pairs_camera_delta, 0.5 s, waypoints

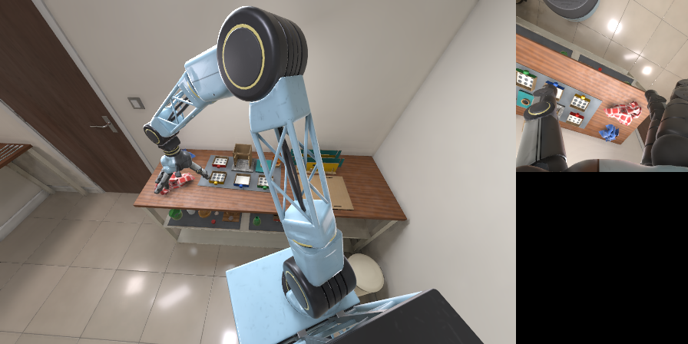R -331 41 800, 0 67 74, -95 24 -22, 152, tips 0 -93 176, 30 123 159, 0 90 178, -30 123 159. Camera 1780, 0 -67 -74

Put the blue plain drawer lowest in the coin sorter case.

position x=+15 y=+5 z=+27 rotation rx=-2.8 ry=+7.9 rz=+12.2 grip=-15 thumb thumb_x=+0 thumb_y=+13 thumb_z=+0 index index_x=+0 index_y=+2 index_z=-1 middle middle_x=+0 middle_y=-12 middle_z=+0 ring ring_x=+0 ring_y=+2 ring_z=-1
